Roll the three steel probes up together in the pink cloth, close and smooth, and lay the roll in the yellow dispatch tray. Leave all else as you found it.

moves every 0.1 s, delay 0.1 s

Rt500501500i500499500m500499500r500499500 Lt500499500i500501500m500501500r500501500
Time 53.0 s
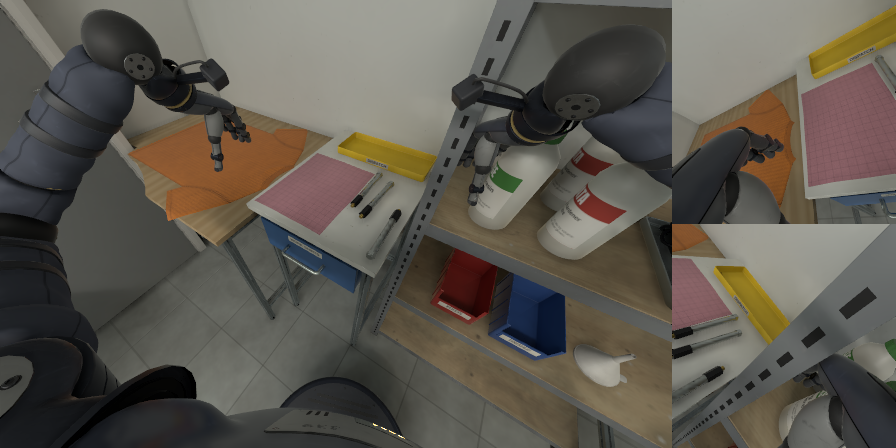C549 R563570332500600500521500598096t515488623i521606624m504606625r487607622l472604602e622551268 L444570357500600500479500402096t515512623i521394624m504394625r487393622l472396602e383566296

R501500496t500509501i500491501m500491500r500491500l500493504 L509507496501504499500t500491501i500509501m500509500r500509500l500507504
R504500490t500512501i500487501m500488500r500488500l500491505 L522518489502511499500t500488501i500513501m500512500r500512500l500509505
R505500482t500515501i500487501m500488500r500488500l501491504 L530525484502516499500t500485501i500513501m500512500r500512500l501509504
R503500476t500513500i500488500m500488500r500488500l501490504 L533527482502518498500t500487500i500512500m500512500r500512500l501510504
R501502472499500500500t500512500i500489500m500488500r500488500l500492502 L533527483503517498500t500488500i500511500m500512500r500512500l500508502
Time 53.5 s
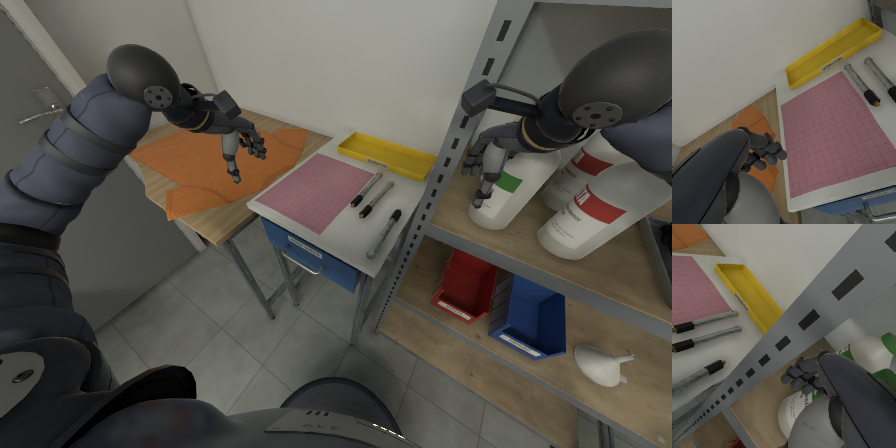C549 R564570325500600500521500598069t515505625i521588626m504591625r488591622l473593608e625551264 L456580351502600503459503409070t515495625i521412626m504409625r488409622l473407608e383571294

R499506471498500500500t500513500i500490500m500488500r500488500l500486501 L532527484503517498500t500487500i500510500m500512500r500512500l500513501
R498512470496500501500t500512500i500489500m500488500r500488500l500488500 L532527484502517498500t500488500i500511500m500512500r500512500l500512500
R497519469493500501500t500510500i500488500m500488500r500488500l500489500 L533527484502517498500t500497500i500502500m500501500r500506500l500506500
R496523468492499502500t500501500i500498500m500499500r500494500l500495500 L533526483503517498500t501486497i500508498m500504499r500505500l500504500
R496524468492499502500t501513497i500492498m500496499r500496500l500496500 L532527484503517498500t500501500i500502500m500501500
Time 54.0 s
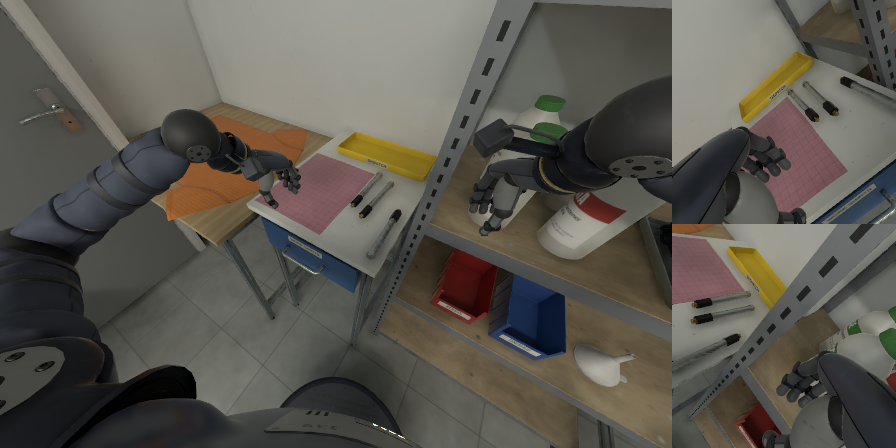C549 R563578308498600492521508597038t515520625i521572626m504574625r488572622l472575609e629553257 L474595342507600506432509427042t515480624i521424625m504422625r488424622l473422609e385579294

R497517476494500501500t500503500i500497500m500496500r500498500 L532527484502517497500t500490498i500508499m500506499
R499507490497500500500t500502500i500497500m500498500 L532527484502517498500t499504501i500500501m500503500
Rt501512497i500492498m500496499l500499500 L523519488502512498500t500492499i500504500
Rt500499500i500501500m500499500 L510508495501505499500t500505501i500497500
R499500500 Li500498500
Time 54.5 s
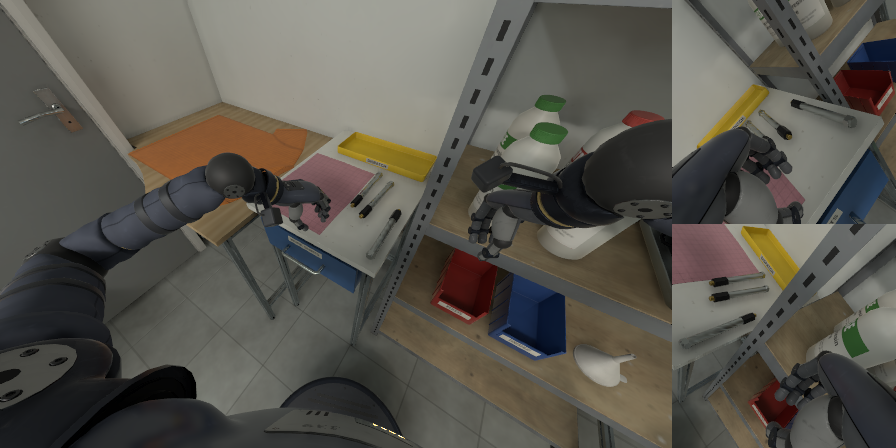C549 R562583301497599486520514597021t516532622i521565624m504569625r488571622l472573609e630555255 L487606336512599508417514446031t515474624i521429625m504426625r488426622l473424609e389587295

R499500499t499492502
hold
R500498500 L500498500e499496500
R500493500e501492499 L500493500e499491500
R500486500e501485499 L500486500e499485500
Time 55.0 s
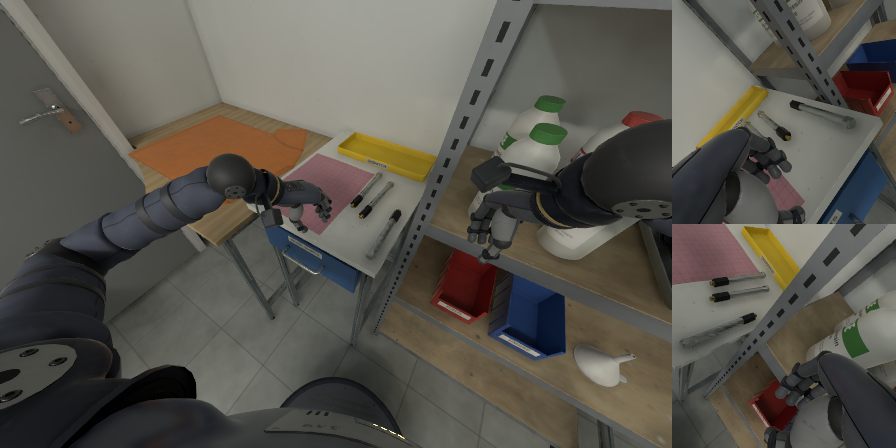C549 R562583301497599486520514597031t515524624i521570625m504570625r488571622l472572609e630555255 L487605336512599508417514445038t515480624i521427625m504426625r488426622l473424609e389586295

R500480500e500480499 L500480500e500480500
R500475500e500477500 L500475500e500477501
R500474500e500477501 L500474500e500477501
R500475500e500478500 L500476500e500478501
R500480500e500480500 L500480500e500480500
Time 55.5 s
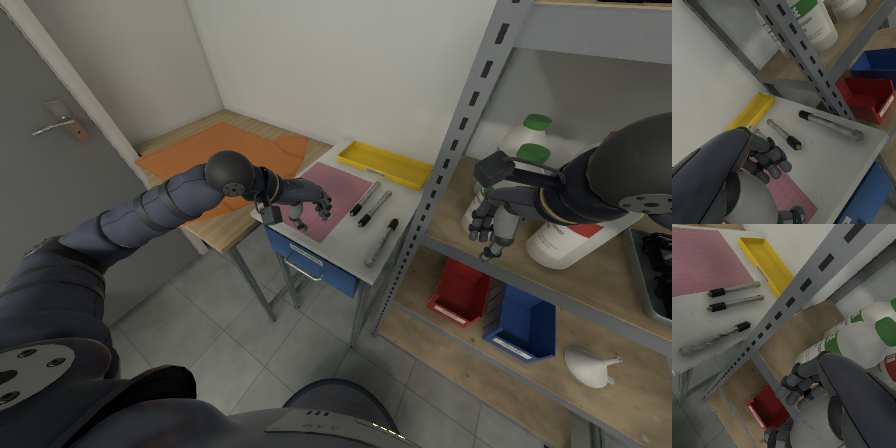C549 R562581301497599486520514597031t515524624i521570625m504570625r488571622l472572609e630554255 L487604336512599508417514445038t515480624i521427625m504426625r488426622l473424609e389586296

R500480500e500480500 L500480499e500480500
R500479500e500480500 L500479499e500480500
R500479500e500480499 L500480500e500480500
R500481499e500481499 L500481500e500481499
R500480499e500480499 L500480500e500479499
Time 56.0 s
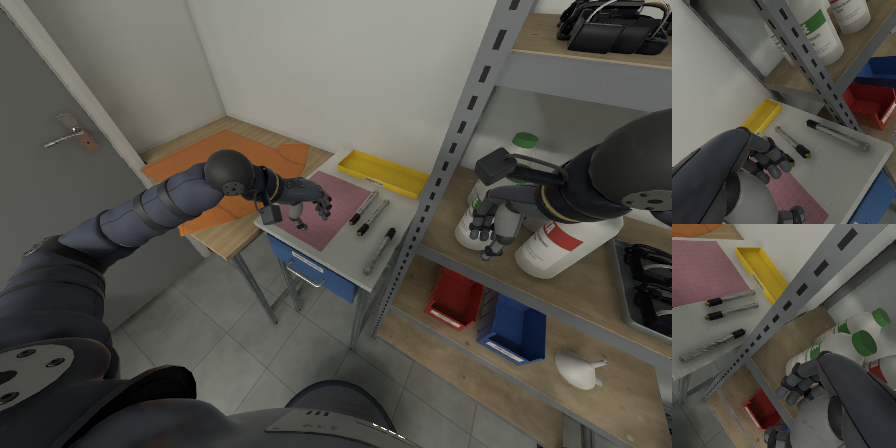C549 R562581301497599486520514597031t515524624i521570625m504570625r488571622l472572609e630554255 L487604336512599508417514445038t515480624i521427625m504426625r488426622l473424609e389586296

R500479500e500478499 L500479500e499478499
R500480500e500479499 L500480500e499478499
R500484500e501481498 L500484500e499480498
R500491500e501488499 L500490500e498488498
R500497500
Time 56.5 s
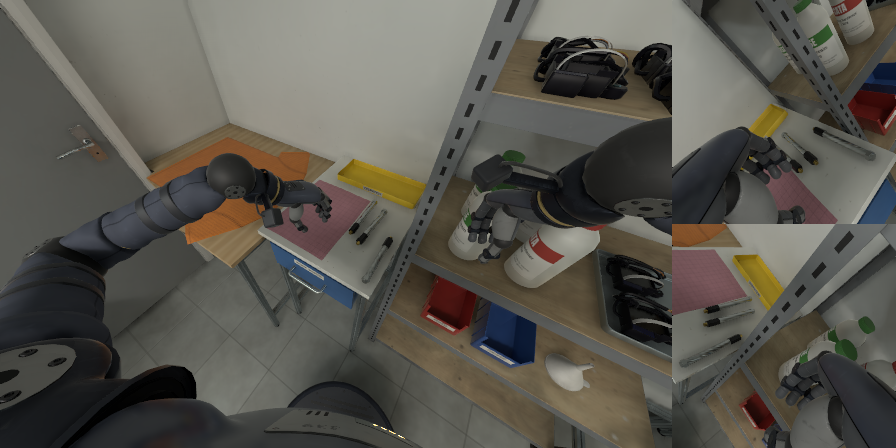C549 R562583302497599486520514597031t515524624i521570625m504570625r488571622l472572609e631555255 L487606336512599508417514445038t515480624i521427625m504426625r488426622l473424609e389586295

hold
hold
L500499500
hold
B499500502
B493500510
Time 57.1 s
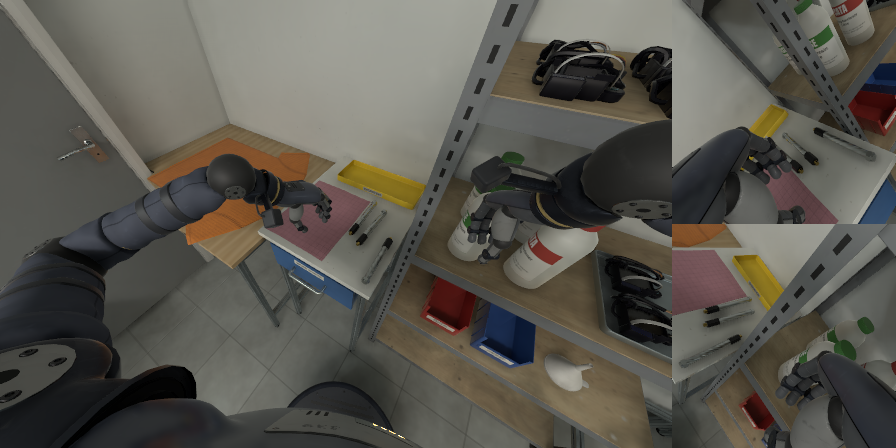C549 R562583301497599486520514597031t515524624i521570625m504570625r488571622l472572609e630555255 L487606336512599508417514445038t515480624i521427625m504426625r488426622l473424609e389586295

B484500522
B475499536
R497498496 L497498496 B467499548
L496498496 B460498558
B455497565
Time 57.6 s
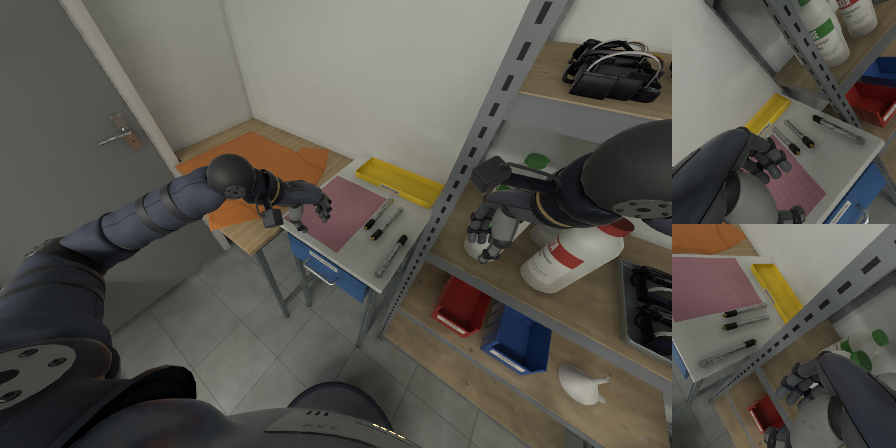C549 R562583301497599486520514597031t515524624i521570625m504570625r488571622l472572609e629555256 L487606336512599507417514445038t515480624i521427625m504426625r488426622l473424609e386586290

R500499499 B451497571
R500499499 B449496572
B448496574
B449496572
B451497567
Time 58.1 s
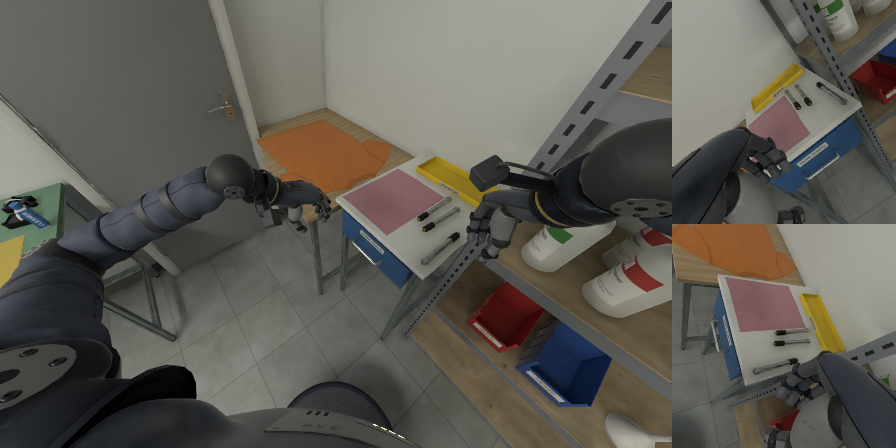C549 R562583302497599486520514597031t515524624i521570625m504570625r488571622l472572609e629555256 L487606336512599508417514445038t515480624i521427625m504426625r488426622l473424609e386586289

B456497561
B462498554
B469498544
R502501502 L502501502 B477499532
B486499519
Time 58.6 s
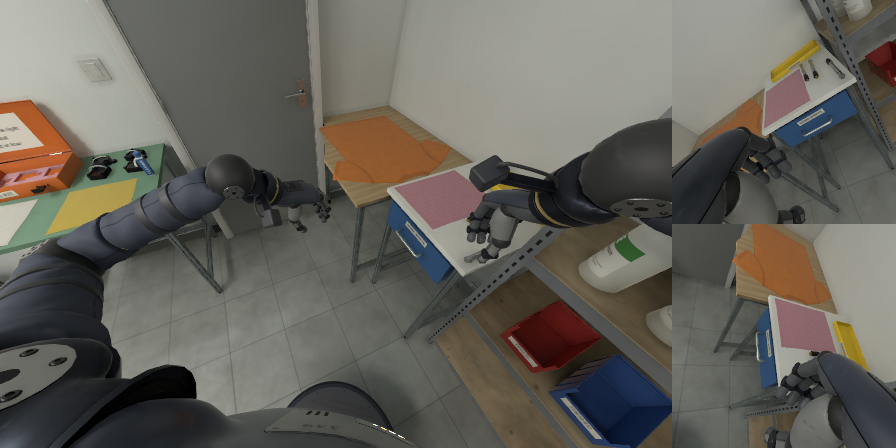C549 R562582302497599486520514597031t515524624i521570625m504570625r488571622l472572609e630555256 L487605336512599508417514445038t515480624i521427625m504426625r488426622l473424609e388586294

B495499508
R503501502 L503501503 B503499508
B510499516
L500501502 B516500529
B521500541
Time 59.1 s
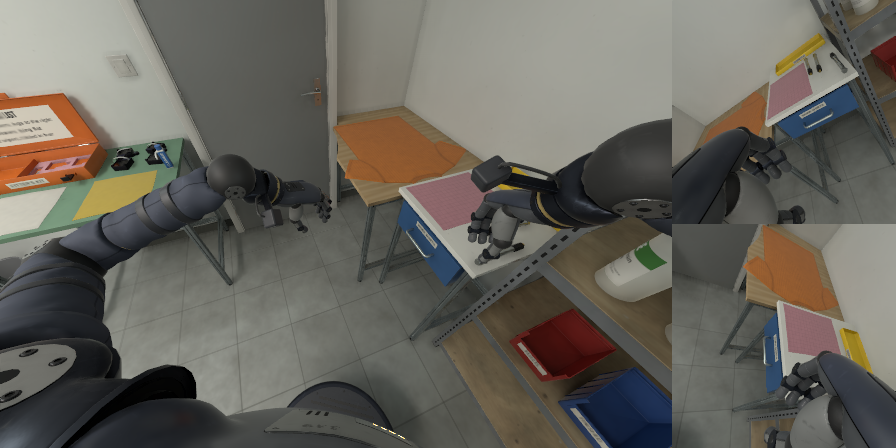C549 R562583302497599487520514597031t515524624i521570625m504570625r488571622l472572609e630555258 L487606336511599508417514445038t515480624i521427625m504426625r488426622l473424609e388586295

R497500502 L497500501 B526501551
B531501559
B536502566
B540502571
R499500502 B542503577
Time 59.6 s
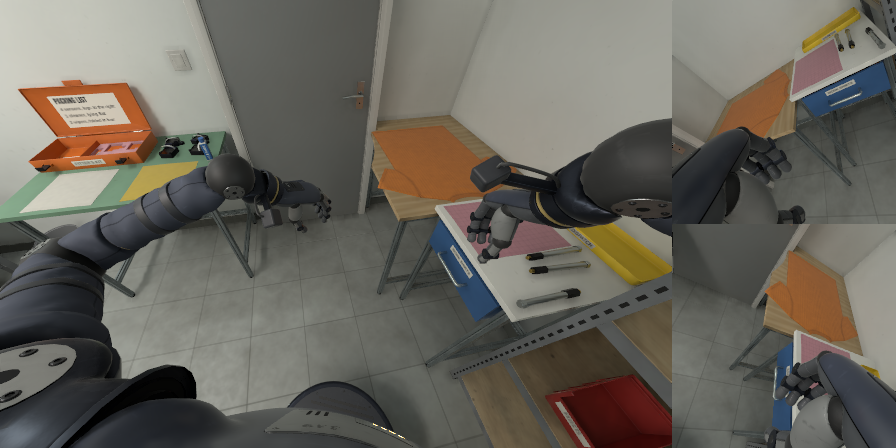C549 R562583302497599486520514597031t515524624i521570625m504570625r488571622l472572609e629555261 L487605336511599508417514445038t515480624i521427625m504426625r488426622l473424609e387586295

L498501501 B544503581
R497500500500499500500 B545504583
B545504582
B545504581
B544504577
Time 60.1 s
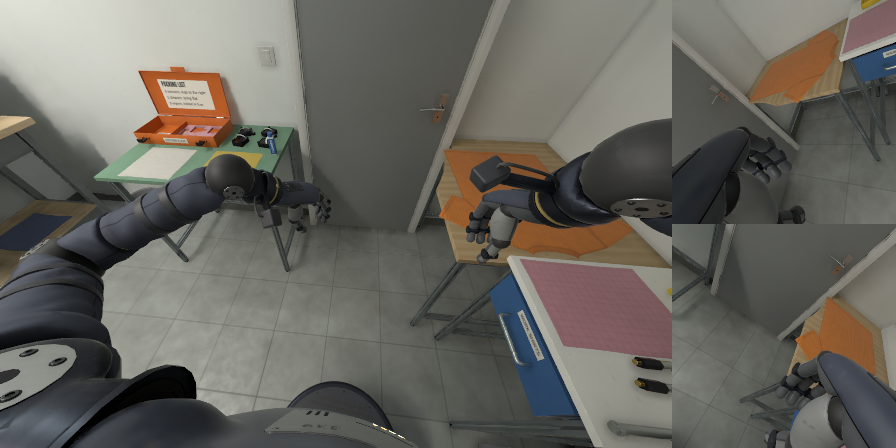C549 R562583302497599486519514597031t515524624i521570625m504570625r488571622l472572609e629555262 L487606336512599508417514445038t515480624i521427625m504426625r488426622l473424609e387586294

B542504573
B538503567
R499499499 B535503559
L500499498 B530502551
R501499498 B525502542
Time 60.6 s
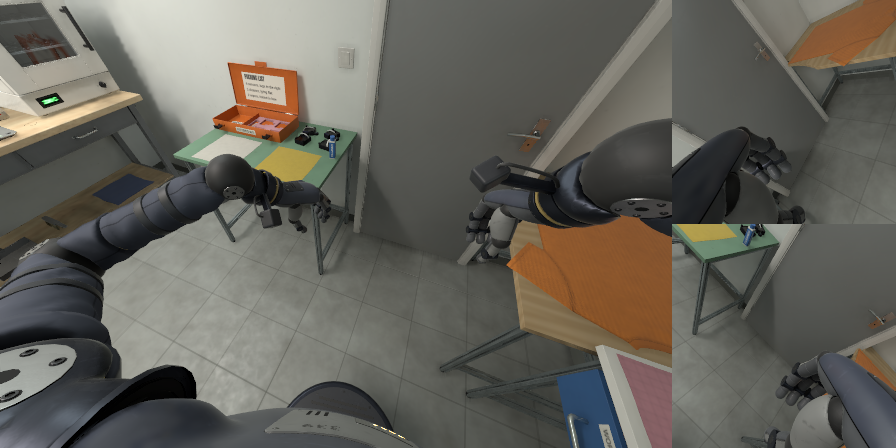C549 R562583302497599486519514597031t515524624i521570625m504570625r488571622l472572609e630555259 L487606335512599507417514445038t515480624i521427625m504426625r488426622l473424609e388586294

B520502533
B515501524
R500499498500501500500 L501499499 B508501512
R501499497
B501501497
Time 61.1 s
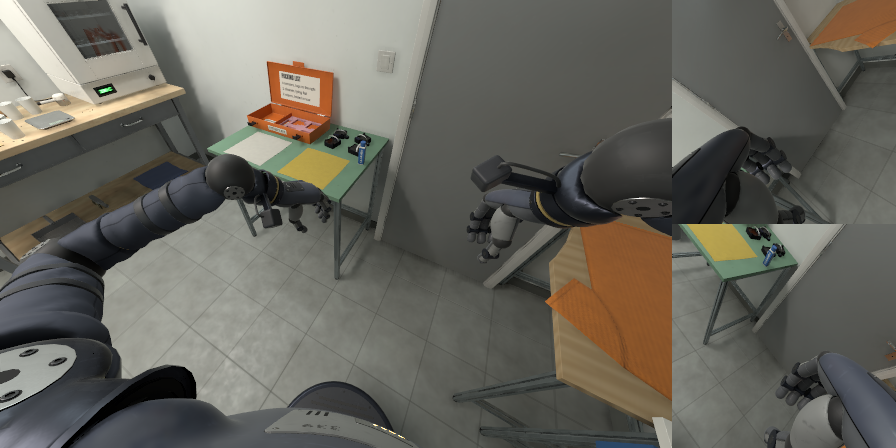C549 R562583301497599486520515597031t515524624i521570625m504570625r488571622l472572609e631554254 L487606335512599507417514445038t515480624i521427625m504426625r488426622l473424609e389586294

B503501492
B505501486
B506501480
B508501474
L502500499 B510501469
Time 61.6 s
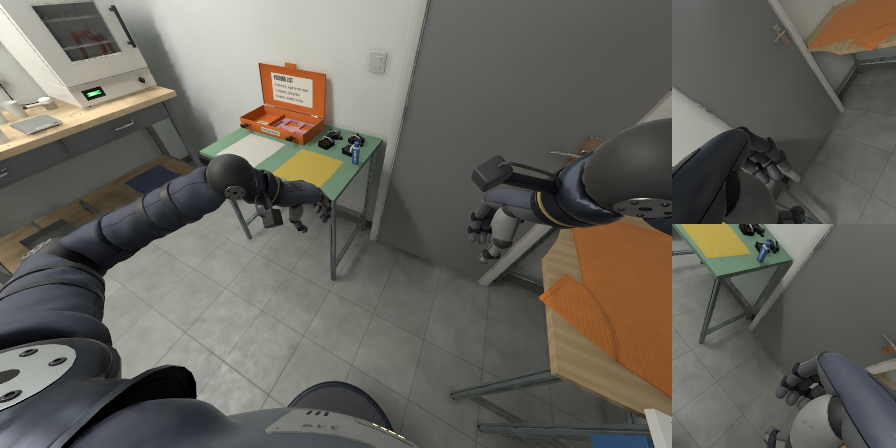C549 R562583301497599486520514597031t515524624i521570625m504570625r488571622l472572609e631555254 L487606336512599508417514445038t515480624i521427625m504426625r488426622l473424609e390586296

L502499499 B512501464
L501499500500501500500 B513501459
R501501500 B514500453
B516500448
L501500500 B518500443
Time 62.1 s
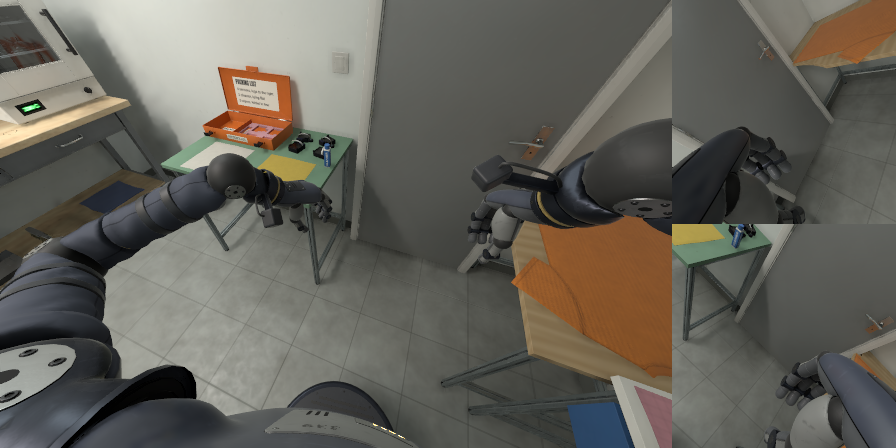C549 R562583301497599486520514597031t515524624i521570625m504570625r488571622l472572609e632555253 L488606336512599507417514446038t515480624i521427625m504426625r488426622l473424609e391586298

B519500439
B520499433
B521499429
B523499425
B524499422
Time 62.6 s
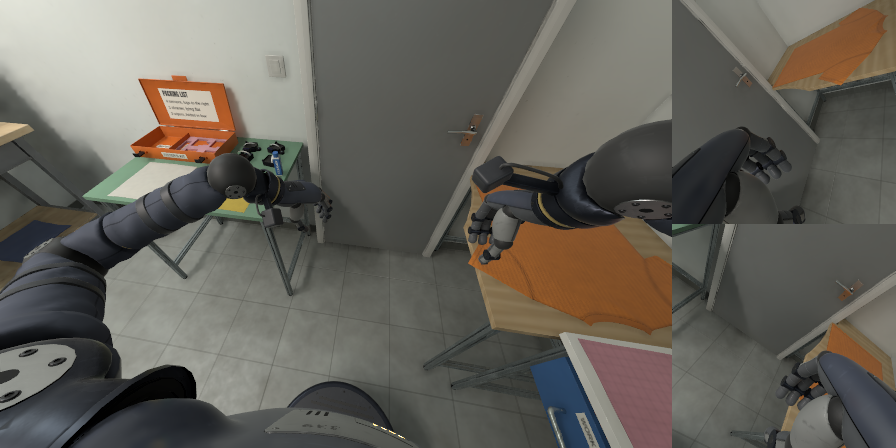C549 R562583301497599486520514597031t515524624i521570625m504570625r488571622l472572609e632555252 L488606336512599508417514446038t515480624i521427625m504426625r488426622l473424609e392586299

R501500500 L501500500 B525498418
B526498415
B527498414
B527498412
B528497410
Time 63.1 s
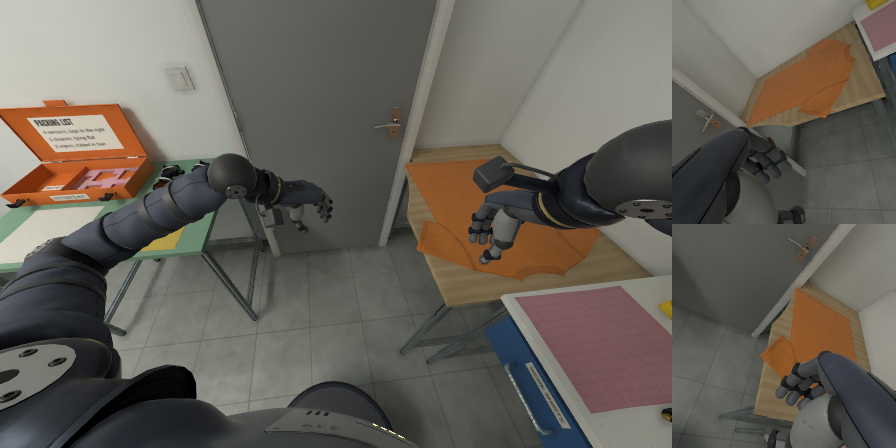C549 R562583301497599486520514597031t515524624i521570625m504570625r488571622l472572609e632555251 L488606336512599507417514446038t515480624i521427625m504426625r488426622l473424609e393586300

B528497409
B529497409
B529497409
B529497409
B529496410
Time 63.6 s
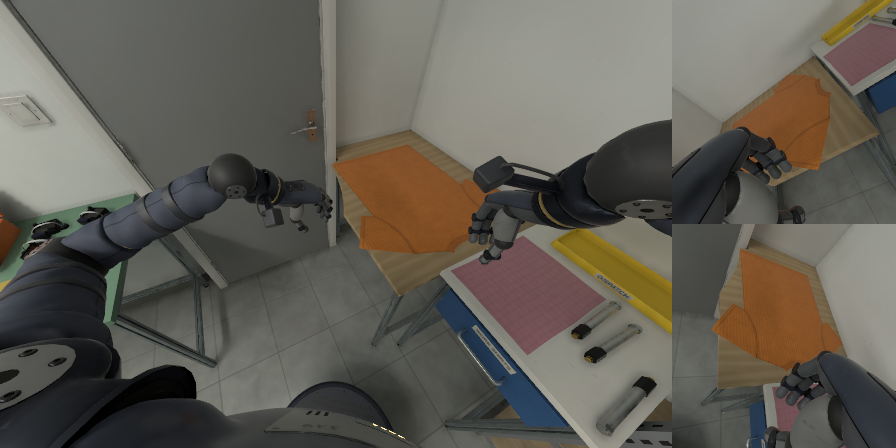C549 R562583301497599486520514597031t515524624i521570625m504570625r488571622l472572609e633555251 L488606336512599507417514446038t515480624i521427625m504426625r488426622l473424609e393586300

B529496411
B529496413
B528497416
B528497418
B528497419
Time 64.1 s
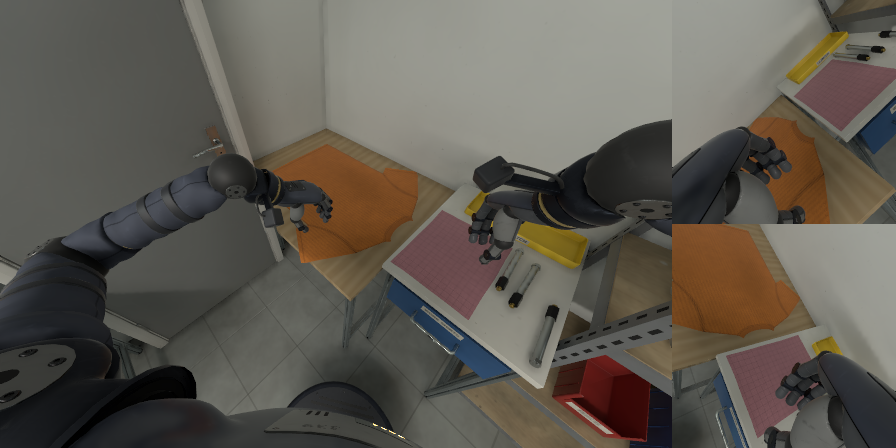C549 R562583301497599486520514597031t515524624i521570625m504570625r488571622l472572609e632555251 L488606336512599507417514446038t515480624i521427625m504426625r488426622l473424609e393586300

B527497421
B526497424
B525497427
B524497430
B523497433
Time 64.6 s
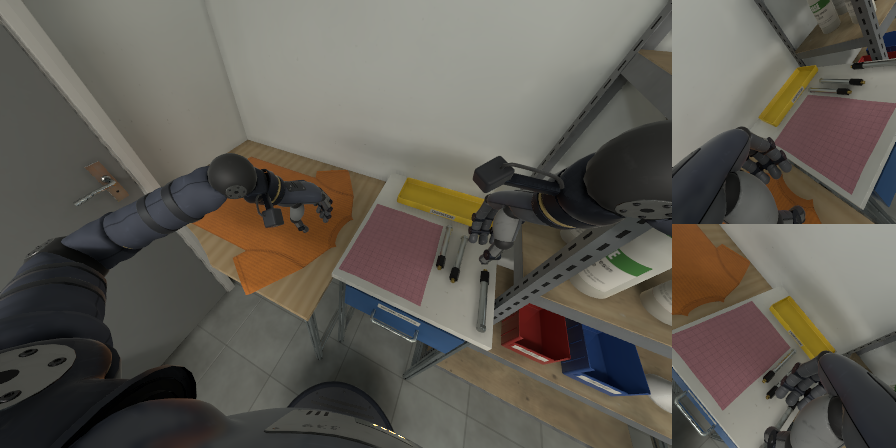C549 R562583301497599486520514597031t515524624i521570625m504570625r488571622l472572609e632555252 L488606336512599507417514446038t515480624i521427625m504426625r488426622l473424609e392586300

B522497435
B521497439
B519497443
B518498447
R499499499 B517498450
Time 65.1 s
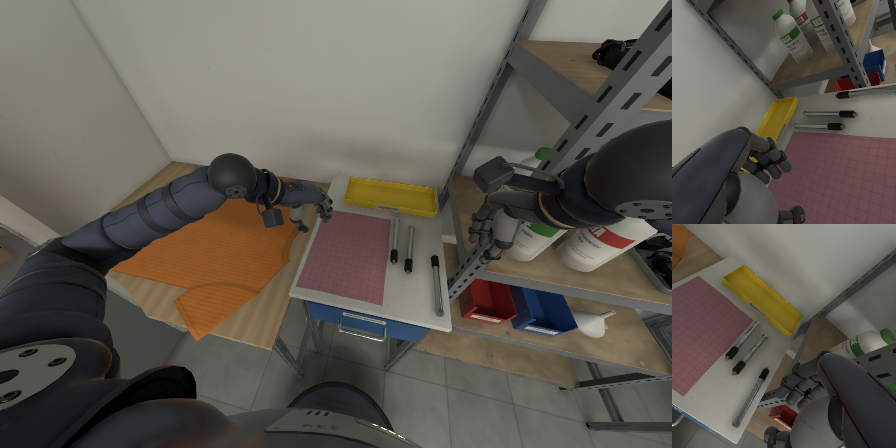C549 R562583301497599486520514597031t515524624i521570625m504570625r488571622l472572609e632555252 L488606336512599507417514446038t515480624i521427625m504426625r488426622l473424609e391586298

B516498454
B514498458
R500500500 L499500499 B512498464
B510498468
L499499499 B509498472
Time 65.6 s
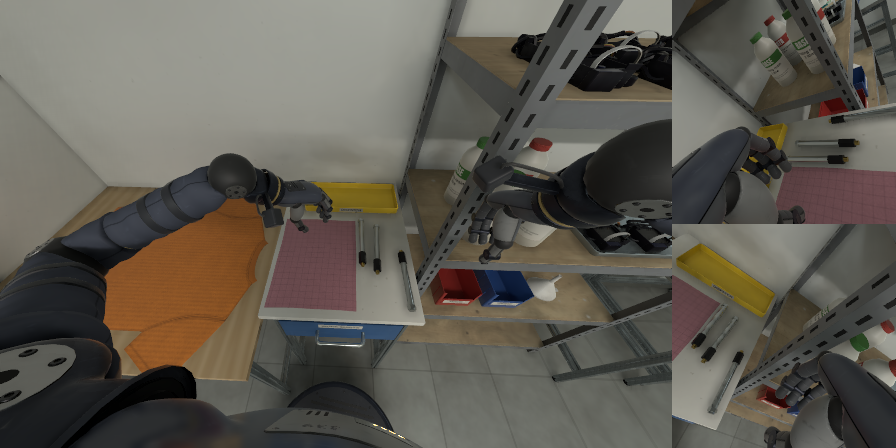C549 R562583301497599486520514597031t515524624i521570625m504570625r488571622l472572609e631555253 L488606336512599507417514446038t515480624i521427625m504426625r488426622l473424609e390586297

B508498477
B506498482
R499500501 L499500500 B504498487
B502498491
hold
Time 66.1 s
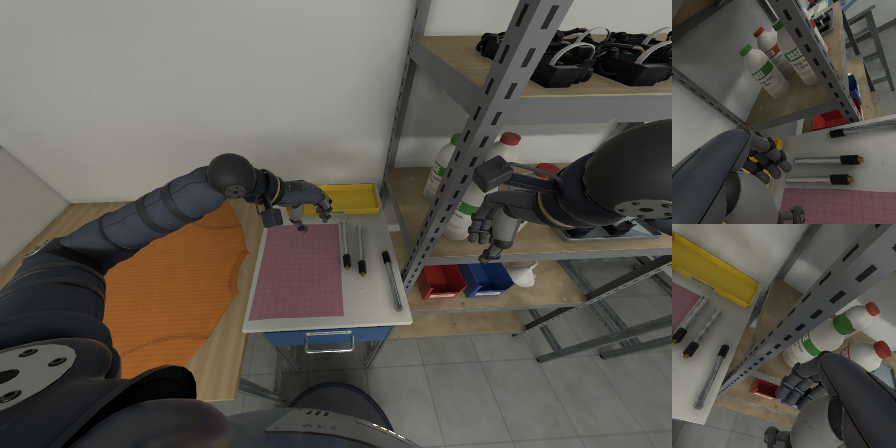C549 R562583301497599486520514597031t515524624i521570625m504570625r488571622l472572609e630555255 L487606336512599507417514446038t515480624i521427625m504426625r488426622l473424609e389586295

hold
hold
hold
hold
hold
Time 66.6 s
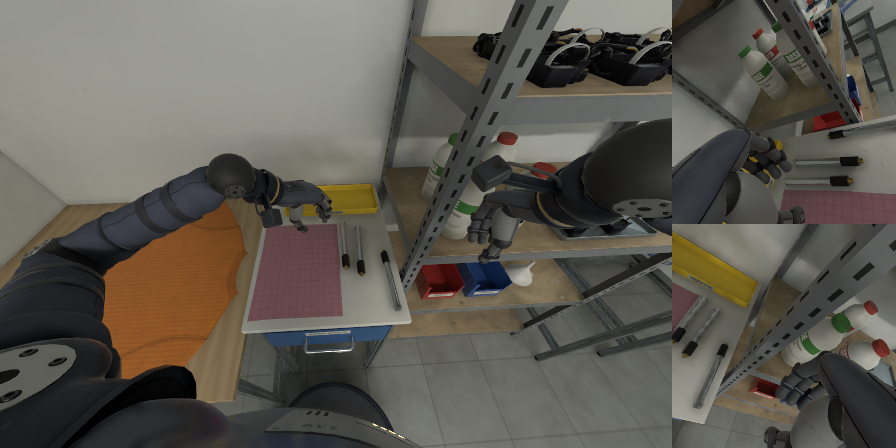C549 R562583301497599486520514597031t515524624i521570625m504570625r488571622l472572609e630555255 L487606336512599508417514446038t515480624i521427625m504426625r488426622l473424609e389586295

hold
hold
L507519511500507498500 B500500500
L514538523500514496500
L517546527500517495500
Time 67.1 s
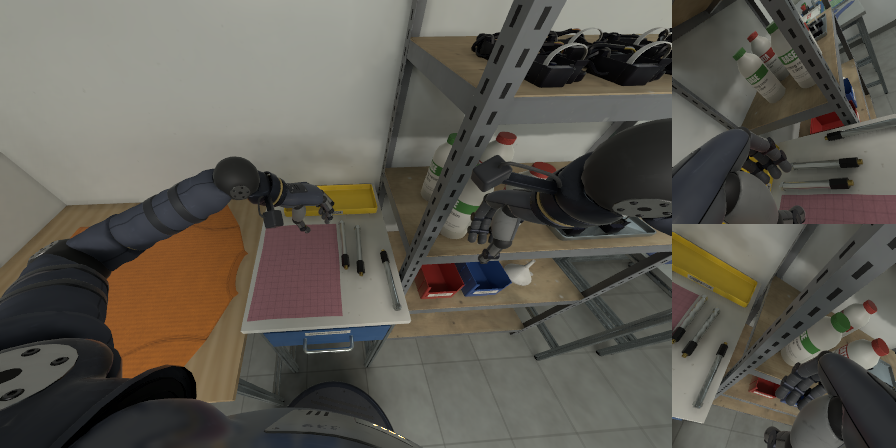C549 R562583302497599486520514597031t515524624i521570625m504570625r488571622l472572609e631555255 L491613341515599506412516455038t515480624i521427625m504426625r488426622l473424609e392590296

L517546527500517495500
L517546527500517495500
L517545526501517495500
L517544525501516495500
L516543524501515496500
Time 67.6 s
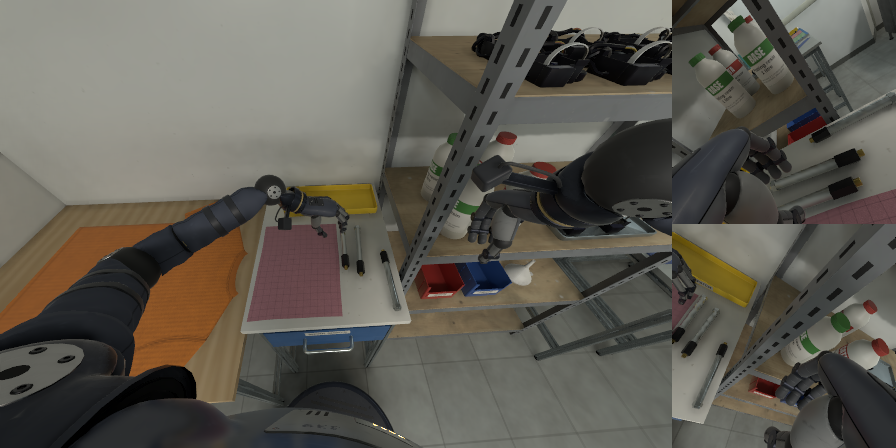C549 R562583301497599486520514597031t515524624i521570625m504570625r488571622l472572609e631555255 L500638354525597499404525484038t515480624i521427625m504426625r488426622l473424609e407602300

L515538517501510497500
L514531510501505499500
L508518503501502500500
L502505500
L499500500501500500500
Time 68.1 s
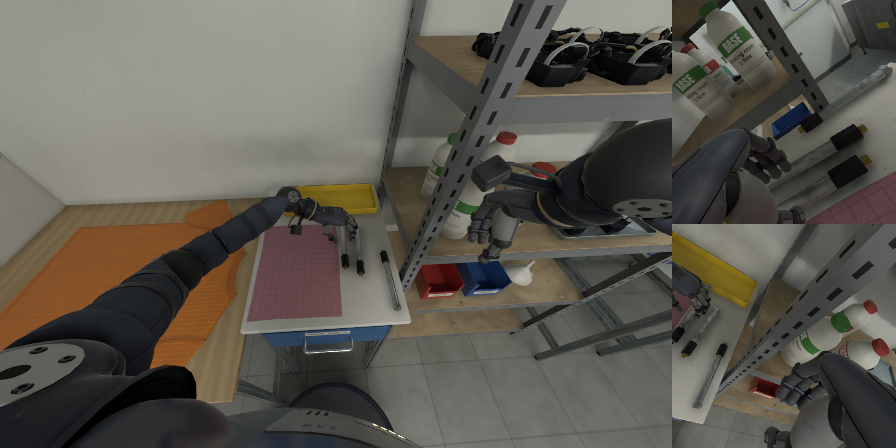C549 R562583301497599486520514597031t515524624i521570625m504570625r488571622l472572609e630555255 L506652359528596497404528495038t515480624i521427625m504426625r488426622l473424609e419607303

hold
hold
L500505500t500496500i500504500m500503500r500504500l500504500
L500510500t500495500i500505500m500504500r500505500l500505500
L500512500m500504500
